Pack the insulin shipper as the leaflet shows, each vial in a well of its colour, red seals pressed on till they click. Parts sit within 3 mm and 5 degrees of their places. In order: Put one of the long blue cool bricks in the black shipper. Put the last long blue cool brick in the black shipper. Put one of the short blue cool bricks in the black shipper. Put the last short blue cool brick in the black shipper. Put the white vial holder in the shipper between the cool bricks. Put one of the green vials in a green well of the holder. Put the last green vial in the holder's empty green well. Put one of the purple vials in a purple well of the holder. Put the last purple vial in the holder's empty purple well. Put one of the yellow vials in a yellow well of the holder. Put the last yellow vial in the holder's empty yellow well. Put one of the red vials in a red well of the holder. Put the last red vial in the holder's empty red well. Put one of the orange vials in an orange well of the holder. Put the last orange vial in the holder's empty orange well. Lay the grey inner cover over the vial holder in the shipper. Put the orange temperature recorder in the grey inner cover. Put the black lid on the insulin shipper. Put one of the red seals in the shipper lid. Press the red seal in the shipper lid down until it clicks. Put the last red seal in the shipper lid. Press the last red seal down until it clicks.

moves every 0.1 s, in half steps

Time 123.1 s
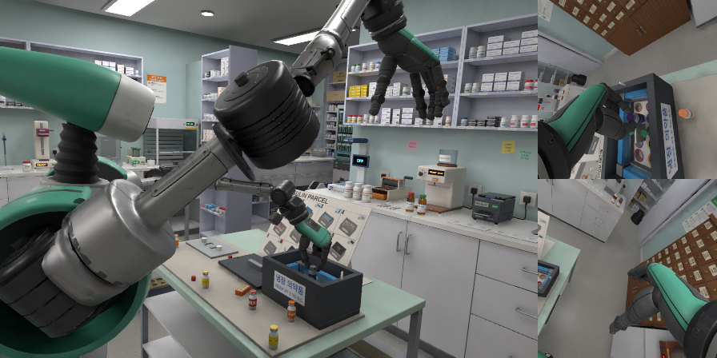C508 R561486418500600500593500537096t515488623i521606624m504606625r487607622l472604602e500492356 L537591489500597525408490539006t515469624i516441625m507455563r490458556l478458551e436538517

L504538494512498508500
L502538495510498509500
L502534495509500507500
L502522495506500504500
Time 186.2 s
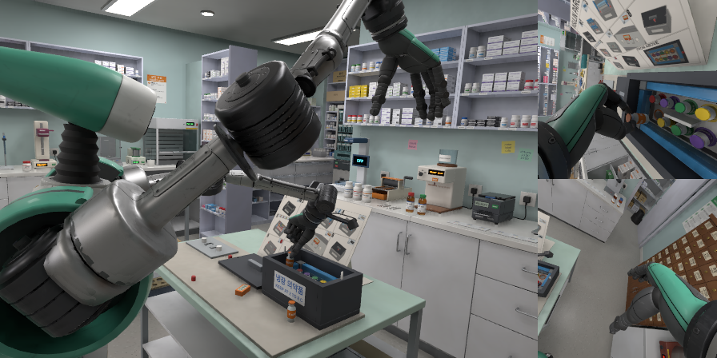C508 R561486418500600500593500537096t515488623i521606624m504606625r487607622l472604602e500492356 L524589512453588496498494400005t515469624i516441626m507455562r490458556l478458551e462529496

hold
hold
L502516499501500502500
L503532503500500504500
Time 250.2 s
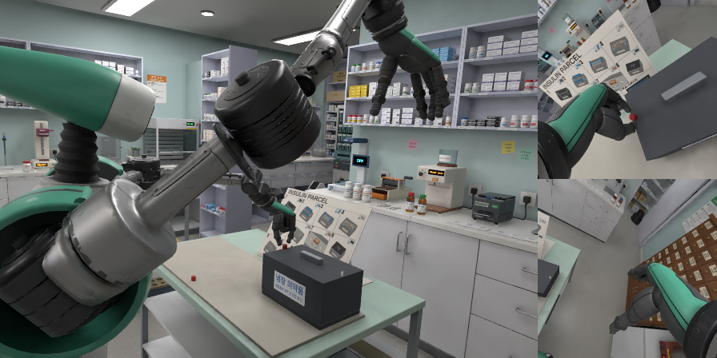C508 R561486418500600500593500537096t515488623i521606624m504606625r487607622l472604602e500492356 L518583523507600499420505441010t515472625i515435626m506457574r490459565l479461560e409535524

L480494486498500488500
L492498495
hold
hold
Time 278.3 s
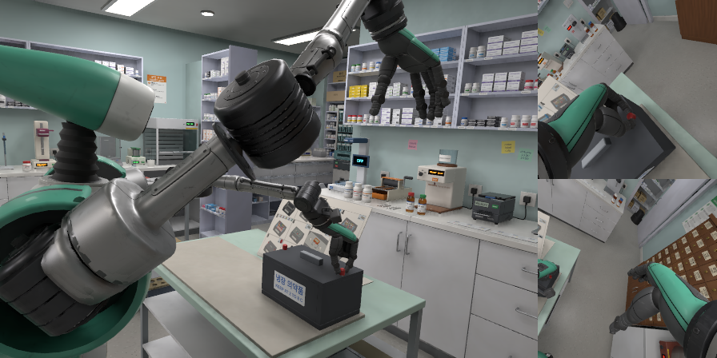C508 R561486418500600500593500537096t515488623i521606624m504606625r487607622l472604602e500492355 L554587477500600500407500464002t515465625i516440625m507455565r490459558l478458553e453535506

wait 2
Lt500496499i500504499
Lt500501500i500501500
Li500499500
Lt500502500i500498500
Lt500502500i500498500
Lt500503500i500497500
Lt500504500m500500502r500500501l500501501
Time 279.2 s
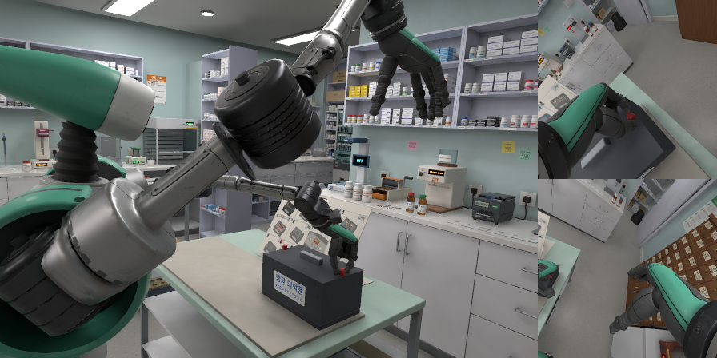C508 R561486418500600500593500537096t515488623i521606624m504606625r487607622l472604602e500492355 L554587477500600500407500464007t515468625i516437626m507455564r490459558l478458553e453535506

Lm500501505r500500503l500502503
Lm500500504r500500504l500501503
Lm500499504r500501503l501501505
Lm500499503r500500502l501501504
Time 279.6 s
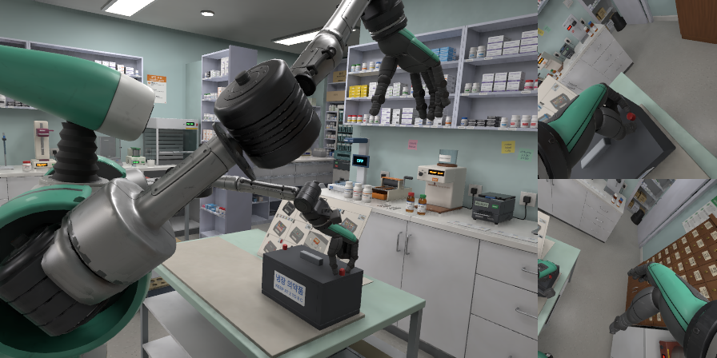C508 R561486418500600500593500537096t515488623i521606624m504606625r487607622l472604602e500492355 L554587477500600500407500464011t515471625i516435626m507456569r490459562l478460556e453535506

Lr500500502
Lm500500502r500500502
Lm500500502r500500502l500500501
Lr500500502
L497494499499500498500r500500502
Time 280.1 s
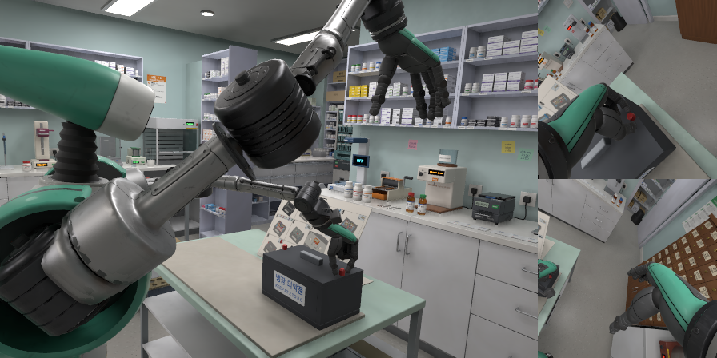C508 R561486418500600500593500537096t515488623i521606624m504606625r487607622l472604602e500492355 L554587477500600500407500464011t515471625i516435626m507455573r490459565l478461560e453535506

L497482499495500493500m500501501
L489478498493500488500
L472484494493500481500
L470492490494500483500m500500501
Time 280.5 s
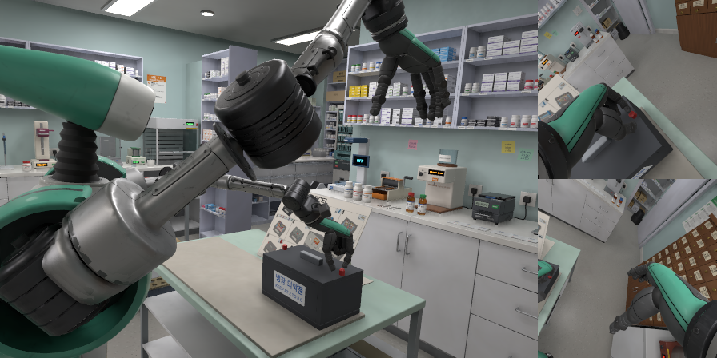C508 R561486418500600500593500537096t515488623i521606624m504606625r487607622l472604602e500492355 L550584476511599496407509463010t515471625i516435626m507456574r490459566l479461560e448535510

L483496496495500493500
hold
hold
hold
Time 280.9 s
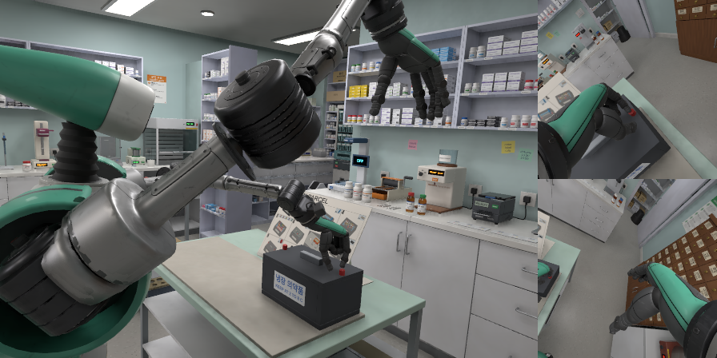C508 R561486418500600500593500537096t515488623i521606624m504606625r487607622l472604602e500492355 L549583476512599494407509463010t515471625i516435626m507456574r490459566l479461560e445535512

L499514498e500500500
L499530498e500506500
L498542501e502512499
L497554499i499500500
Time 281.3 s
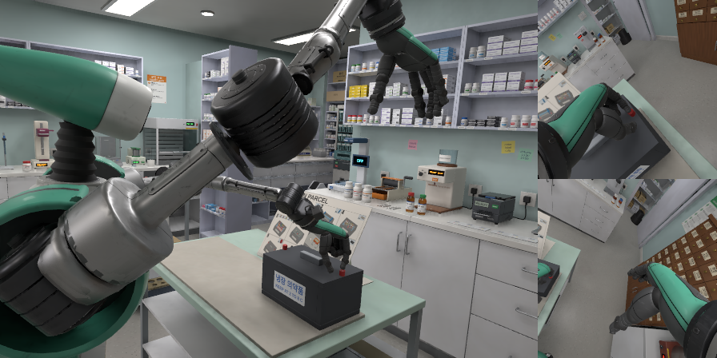C508 R560485417500600500593500537096t515488623i521606624m504606625r487607622l472604602e500492355 L550585476515599495408513463010t515471625i516436625m507456574r490459566l479461560e445535512

L498556501
Li499499501
hold
hold
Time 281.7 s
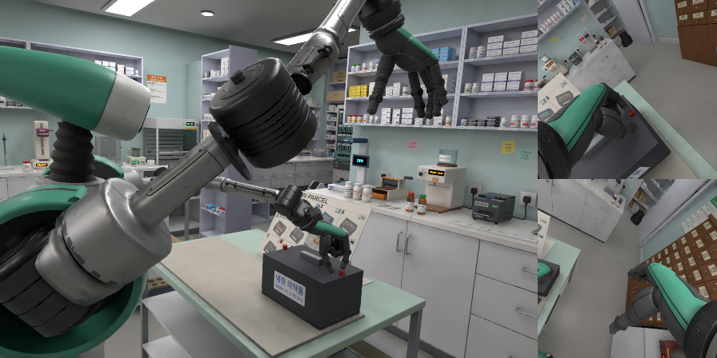C508 R560485417500600500593500537096t515488623i521606624m504606625r487607622l472604602e500492355 L550585476517598495408514463010t515471625i515436624m507456574r490459566l479461560e445536512

L496558501
L496562501i499498502
L496564501
L498558501i499497502
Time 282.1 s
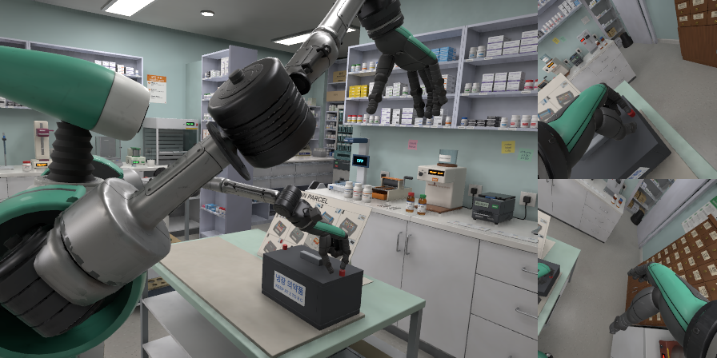C508 R559485417501600500593499537096t515488623i521606624m504606625r487607622l472604602e500492355 L550585476518598496408515463010t515471625i515436625m507456574r490459566l479461560e445536512

L498528501
L501498502
L518494508502500516500
L530498510505500519500
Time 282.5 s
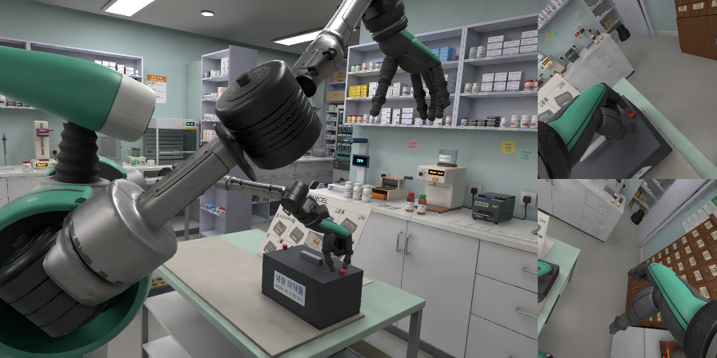C508 R561486418500600500593500537096t515488623i521606624m504606625r487607622l472604602e500492356 L552584477509600497407507464011t515471625i515434626m507456574r490459566l479461560e447535511

L523508504507500519500i500501500
L510520498506500517500i500501499
L501518497
Li500501499
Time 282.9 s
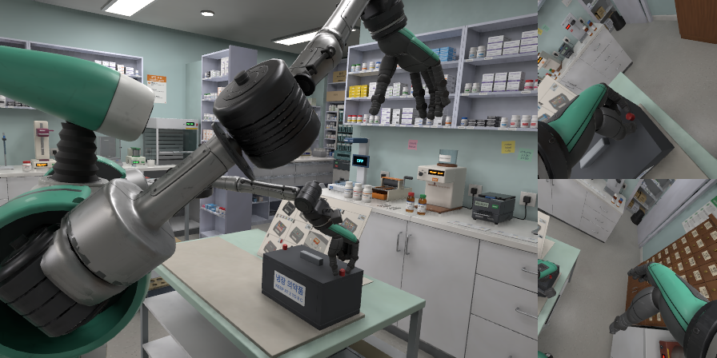C508 R561486417500600500593500537096t515488623i521606624m504606625r487607622l472604602e500492356 L554587477499600500407499464011t515471625i515435625m507456574r490459566l479461560e453535506

L501500502
hold
Lt500496500i500502500
Lt500494499i500504500
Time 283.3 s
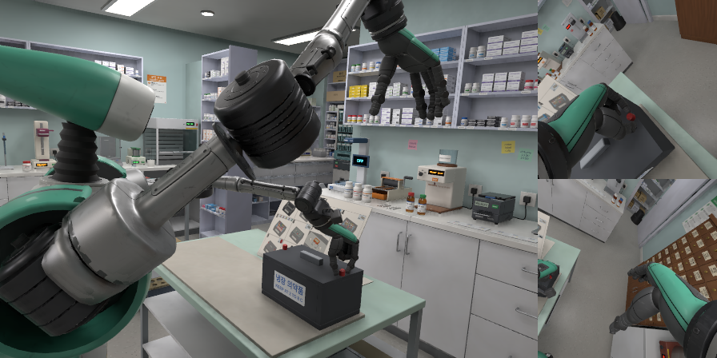C508 R561486418500600500593500537096t515488623i521606624m504606625r487607622l472604602e500492356 L554587477500600500407500464008t515470625i515436625m507456574r490459566l479461560e453535506

hold
Lt500495500i500504500
Li500501500
Lt501498499i501503499m499501499
Lt501496498i501505498m500500497r500500497l501500497
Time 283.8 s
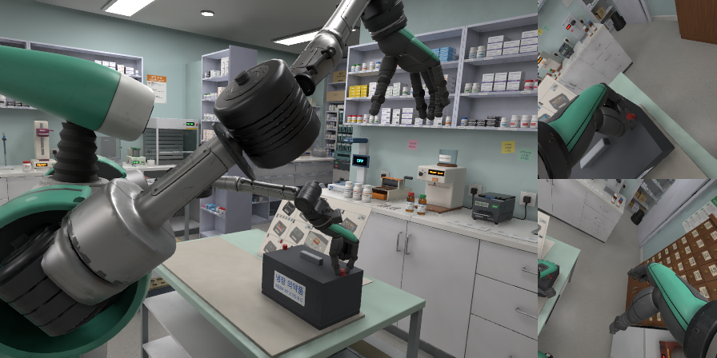C508 R561486418500600500593500537096t515488623i521606624m504606625r487607622l472604602e500492356 L554587477500600500407500464003t515466624i516439625m506456574r490459566l479461560e453535506

hold
Lt500494499i501507499m500500497r500500497
L500496500m500500497r500500497l500500498
L500492500m500500497l500500498e503488497
Lt500494498m500500497r500500497e503488497
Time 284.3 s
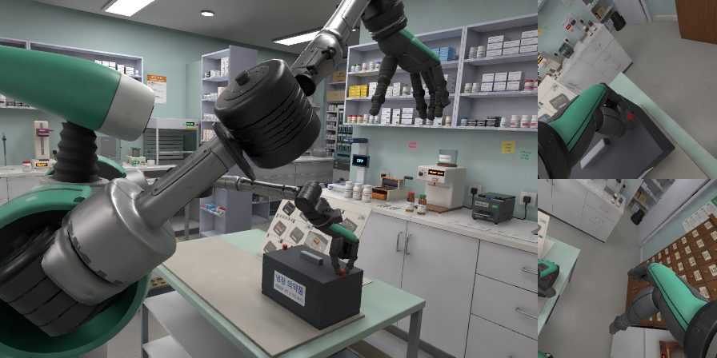C508 R561486418500600500593500537096t515488623i521606624m504606625r487607622l472604602e500492355 L554587477499600500407499464003t515466625i516440626m507456569r490460561l479461556e453534505

Lm500500497r500499498l500499498
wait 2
Lt500495499i500504499
L497500499t500498500i500501500
Lt500501500i500499500m500500501
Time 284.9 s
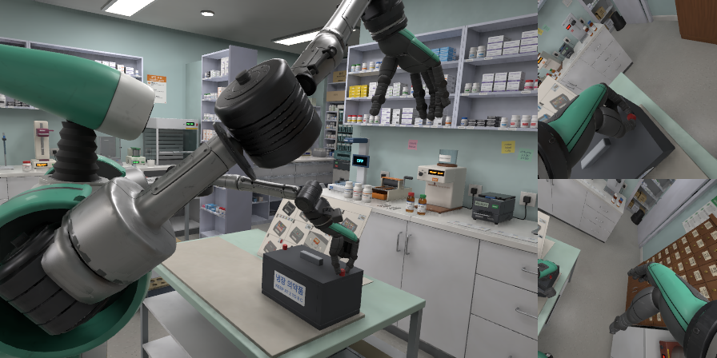C508 R561486418500600500593500537096t515488623i521606624m504606625r487607622l472604602e500492355 L554587477500600500407500464003t515467625i516440626m507456567r490459559l479460554e453534505

Li500499500
L500500500501500502500t500502500i500498500
Lt500503500i500498500
Lt500504500i500496500
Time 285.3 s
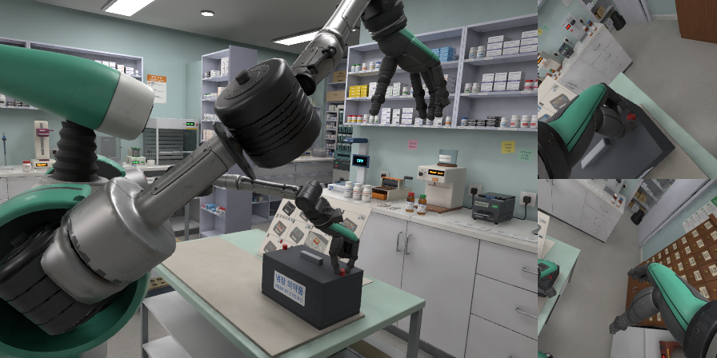C508 R561486418500600500593500537096t515488623i521606624m504606625r487607622l472604602e500492355 L554587477499600500407499464006t515469625i516438626m507456568r490459559l479460554e453534505

L498498501t500499500i500500499m500500502r500500502l500500502
L498480501t500504500i499496500m500501503r500501504
L500454500t500509500i499491500m500501504r500501505
L500424500t500515500i499485500m500501504r500501504l500500502
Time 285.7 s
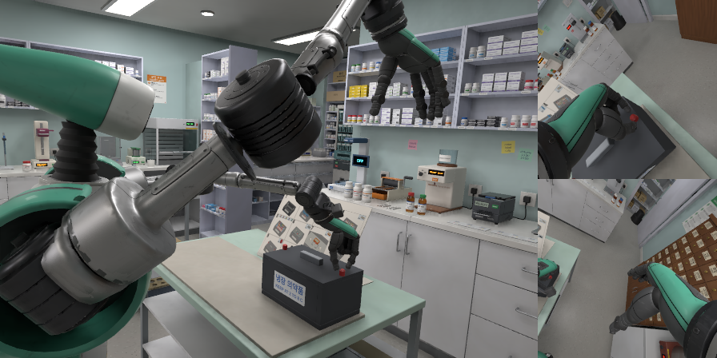C508 R561486418500600500593500537096t515488623i521606624m504606625r487607622l472604602e500492355 L554582477499600500407499463013t515473625i515433626m507457571r490460563l478460556e453532505

L499402498t500517500i500483500m500500502
L499408498t500513500m500500502r500500502l500500502
L499428498
L500458500l501501502e502476493
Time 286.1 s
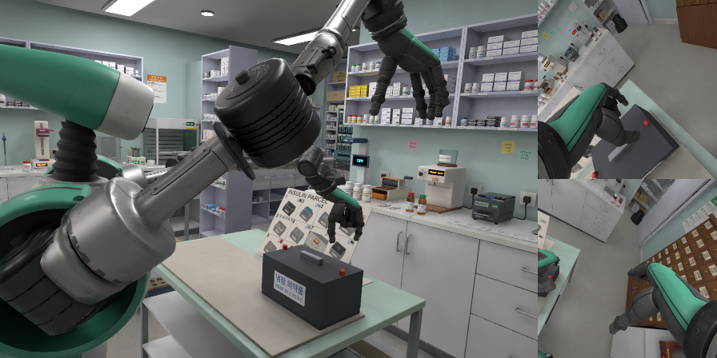C508 R561486418500600500593500537096t515488623i521606624m504606625r487607622l472604602e500492355 L554564477499600500407499463038t515490625i515417626m507457573r490460566l478460558e454526504

L500484500e497488499
hold
hold
hold
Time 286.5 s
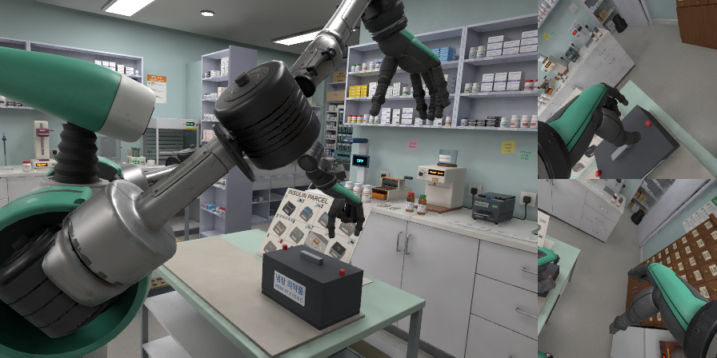C508 R561486418500600500593500537096t515488623i521606624m504606625r487607622l472604602e500492356 L554562477499600500407499464039t515491625i515416626m507457574r491460566l479461559e453524503

hold
hold
hold
hold
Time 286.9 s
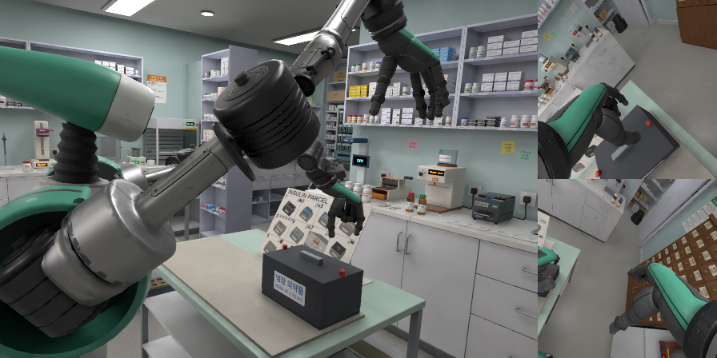C508 R561486418500600500593500537096t515488623i521606624m504606625r487607622l472604602e500492356 L554562477499600500407499464039t515491625i515416626m507457574r491460566l479461559e453524503

hold
hold
hold
hold
